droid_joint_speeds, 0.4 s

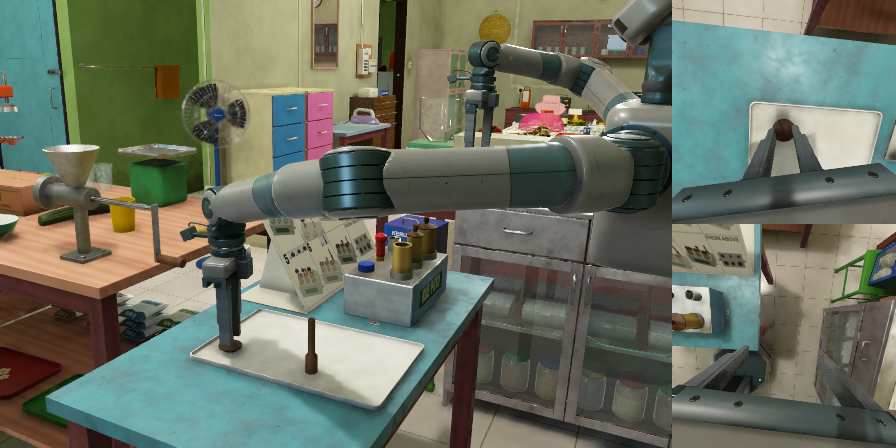R joints 124 60 -104 113 -68 98 -128, 505 -352 320, 0 0 -100, 0 -100 0, 128. L joints 91 48 -108 68 -83 74 -142, 703 460 36, 0 0 -100, 33 -95 0, 31. Torso joints 636. Base. Camera -25 1260 550, 50 -82 -26, -85 -53 2

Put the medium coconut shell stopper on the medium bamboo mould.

[0.00, 0.00, 0.00, 0.00, 0.00, 0.00, 0.00, 0.00, 0.04, 0.00, -0.02, 0.02, 0.02, 0.02, 0.01, 0.94, 0.002, 0.000, 0.000, 0.000]
